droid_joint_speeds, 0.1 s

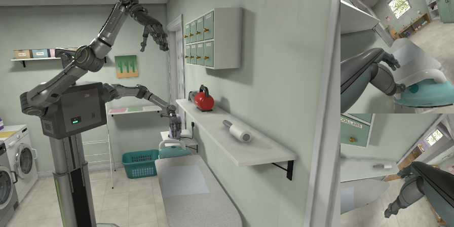R joints 122 7 34 14 -114 26, 709 43 1733, 0 0 -100, 100 0 0, 114, tips 18 -13 147, 25 124 148, 5 125 149, -15 125 145, -33 123 122. L joints -32 80 82 154 -53 -105, 346 672 1044, 21 -22 -95, -68 67 -30, 56, tips 18 -19 148, 28 -92 149, 8 -93 149, -12 -48 79, -25 -47 70. Torso joints 932. Camera 1395 -790 1710, -57 78 -26, 81 58 -5

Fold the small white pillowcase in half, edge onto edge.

[0.00, 0.00, 0.00, 0.00, 0.00, 0.00, 0.00, 0.000, 0.000, 0.000, 0.000, 0.000, 0.000, 0.000, 0.000, 0.000, 0.000, 0.000, 0.000, 0.000, 0.000, 0.000, 0.00, 0.00, 0.00, 0.00, 0.00, 0.00, 0.51, 0.000, 0.000, 0.000, 0.000, 0.000, 0.000, 0.000, 0.000, 0.000, 0.000, 0.000, 0.000, 0.000, 0.000, 0.000, 0.000]
